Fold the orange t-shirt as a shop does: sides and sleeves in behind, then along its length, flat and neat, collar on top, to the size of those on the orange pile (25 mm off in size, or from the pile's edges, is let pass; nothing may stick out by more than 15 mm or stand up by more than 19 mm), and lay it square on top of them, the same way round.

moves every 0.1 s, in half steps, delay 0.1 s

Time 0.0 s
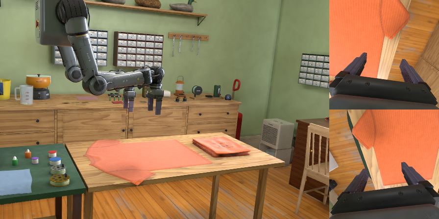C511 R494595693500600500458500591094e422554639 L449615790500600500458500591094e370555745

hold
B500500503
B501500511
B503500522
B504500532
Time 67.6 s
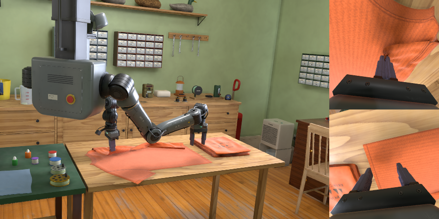C511 R562648726500600500409501458069e492621679 L436663716508599514447492584003e380561747

L506514487502496501500
L503508493
hold
hold
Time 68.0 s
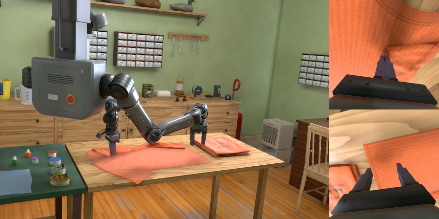C511 R562648726500600500409501458069e492621679 L437666713507599516445491583003e383564745

hold
hold
R498502505501506498500
R495504511503512499500
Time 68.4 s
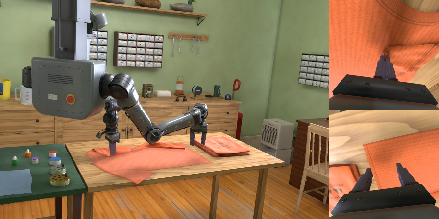C511 R562648726501600500409501459069e492621679 L437666713507599516445491583003e383564745

R493504515503516499500
R495504515503518497500
R494504517503520497500
R493504516503522497497
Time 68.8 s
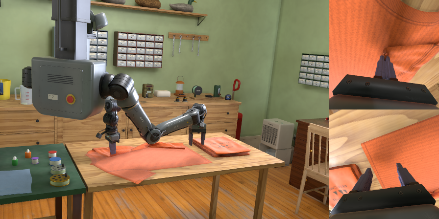C511 R561649729502600503404503471069e491622678 L437666713507599516445491583003e383564745

R492506518503522497500
R491506520503522497500
R491506520503524497500
R493506521505524498500
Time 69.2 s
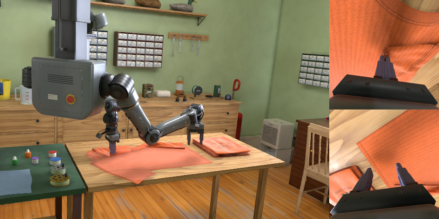C511 R559650733505600504401506488066e490623678 L437666713507599516445491583003e383564745

R496504514503514497500
R498502504501504498500
Re504504491
R497502507502508501497
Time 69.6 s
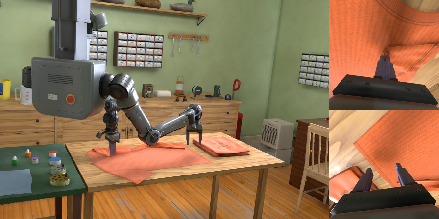C511 R558651736507600506400507497066e489623677 L437666713507599516445491583003e383564745

R493504516503520497500
R493504516503518497500
Re504502491
R502500501500502500500
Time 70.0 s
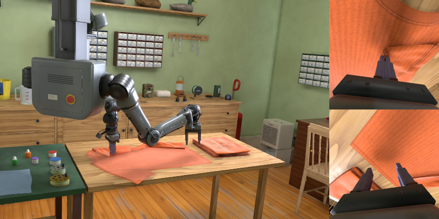C511 R557652738509599507401508508063e489624675 L437666713507599516445491583003e383564745

R500500504501506498500
R493504515503518497500
R490508522505526498500
R489508524505530498500
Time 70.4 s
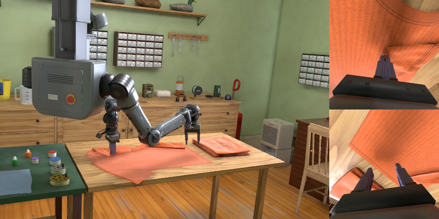C511 R556652740511599507402509517063e490624674 L437666713507599516445491583003e383564745

R493506521503526497497
Re509498495
R499500502
R499500502501502498500
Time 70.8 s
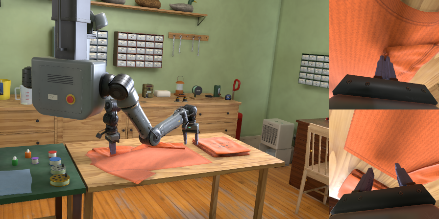C511 R555653744513599508406510531060e491624674 L437666713507599516445491583003e383564745

R494504513503514497500
R490508522505526498500
R488508525506532496500
R490506526504532495496
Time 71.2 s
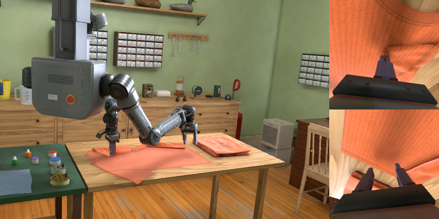C511 R553655747516598508411511544060e491624674 L437666713507599516445491583003e383564745

R488506525504532495500
R490506526506532496494
R490508526506532496500
R489508524506530496500
